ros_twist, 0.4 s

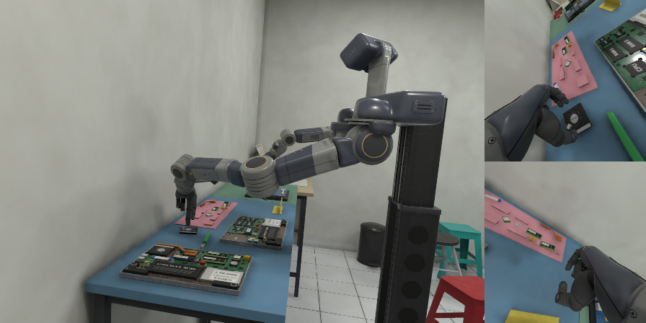R 432 -429 152, 0 0 -100, 98 -19 0, 14, tips 17 27 106, 18 67 108, 6 44 74, -10 40 66, -22 39 59. L 635 11 48, 1 0 -100, -22 98 -1, 57, tips 15 -11 124, 23 -83 126, 6 -83 126, -10 -40 66, -22 -39 60. Base. Camera 260 1132 404, 17 -98 -11, -98 -18 7

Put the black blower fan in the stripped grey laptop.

right_twist: {linear: {x: 0.000, y: 0.000, z: 0.000}, angular: {x: 0.00, y: 0.00, z: 0.00}}
right_gripper: {position: 0.014}
right_thumb: {thumb_x: 0.000, thumb_y: 0.000, thumb_z: 0.000}
right_index: {index_x: 0.000, index_y: 0.000, index_z: 0.000}
right_middle: {middle_x: 0.000, middle_y: 0.000, middle_z: 0.000}
right_ring: {ring_x: 0.000, ring_y: 0.000, ring_z: 0.000}
right_little: {little_x: 0.000, little_y: 0.000, little_z: 0.000}
left_twist: {linear: {x: 0.003, y: -0.001, z: -0.067}, angular: {x: -0.02, y: 0.00, z: -0.02}}
left_gripper: {position: 0.056}
left_thumb: {thumb_x: 0.000, thumb_y: 0.000, thumb_z: 0.000}
left_index: {index_x: 0.000, index_y: 0.000, index_z: 0.000}
left_middle: {middle_x: 0.000, middle_y: 0.000, middle_z: 0.000}
left_ring: {ring_x: 0.000, ring_y: 0.000, ring_z: 0.000}
left_little: {little_x: 0.000, little_y: 0.000, little_z: 0.000}
cmd_vel: {linear: {x: 0.000, y: 0.000}, angular: {z: 0.000}}
